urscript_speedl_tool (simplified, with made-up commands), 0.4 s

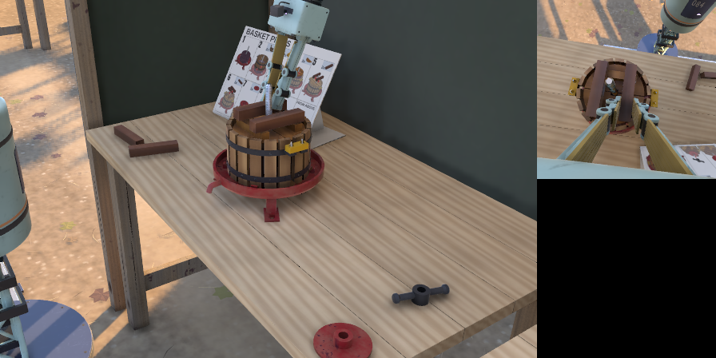R 13 538 1434, -29 94 -19, -55 0 83, 27. Camera 1531, 0 47 88, 100 0 0

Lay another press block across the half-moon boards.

speedl(in_tool([-0.004, 0.000, 0.011, 0.00, 0.00, 0.00]), a=5)
rq_move(255)
